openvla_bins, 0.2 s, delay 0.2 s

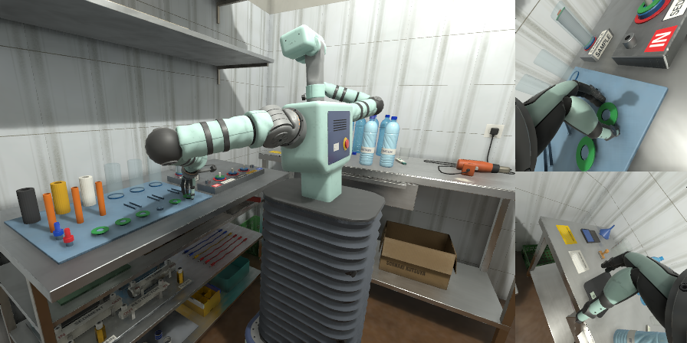R 313 -296 1430, -3 96 27, 11 -26 96, 81, tips 13 -10 103, 18 89 104, 3 90 105. L -285 96 1023, -3 96 26, 62 23 -75, 50, tips 13 -8 105, 20 -71 105, 5 -71 106. Base. Camera 393, 3 -96 -26

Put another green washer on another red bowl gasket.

128 128 128 128 128 128 255 128 128 128 128 128 128 128 128 128 128 128 128 128 128 128 128 128 124 128 128 132 128 128 132 128 128 128 128
